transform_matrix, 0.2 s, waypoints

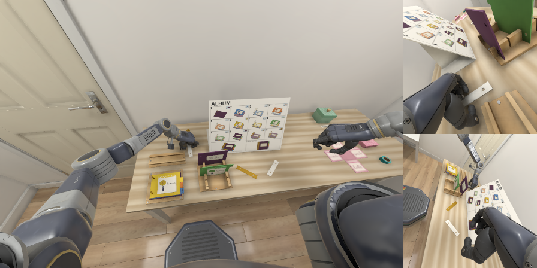R 324 -509 240, 0 -1 -100, 49 87 0, 13, tips 17 27 107, 18 67 108, 6 43 74, -10 40 66, -21 39 60. L 562 5 -4, 0 0 -100, -9 100 0, 19, tips 17 -23 107, 17 -70 107, 6 -44 74, -10 -40 66, -21 -39 60. Base. Camera 109 -12 676, 63 -8 -77, -13 -99 0
right matrix: -0.869 0.494 0.000 0.324 0.494 0.869 -0.005 -0.509 -0.003 -0.004 -1.000 0.240; gripper: 0.013; thumb: 0.017 0.027 0.107; index: 0.018 0.067 0.108; middle: 0.006 0.043 0.074; ring: -0.010 0.040 0.066; little: -0.021 0.039 0.060
left matrix: -0.996 -0.086 0.000 0.562 -0.086 0.996 -0.001 0.005 0.000 -0.001 -1.000 -0.004; gripper: 0.019; thumb: 0.017 -0.023 0.107; index: 0.017 -0.070 0.107; middle: 0.006 -0.044 0.074; ring: -0.010 -0.040 0.066; little: -0.021 -0.039 0.060
base: 0.000 0.000 0.000

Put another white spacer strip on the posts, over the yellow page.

right matrix: -0.869 0.494 0.000 0.324 0.494 0.869 -0.005 -0.509 -0.002 -0.004 -1.000 0.240; index: 0.018 0.066 0.108
left matrix: -0.996 -0.085 0.000 0.562 -0.085 0.996 0.000 0.005 0.000 0.000 -1.000 -0.004; gripper: 0.017; thumb: 0.017 -0.026 0.107; index: 0.017 -0.068 0.108; little: -0.021 -0.039 0.059
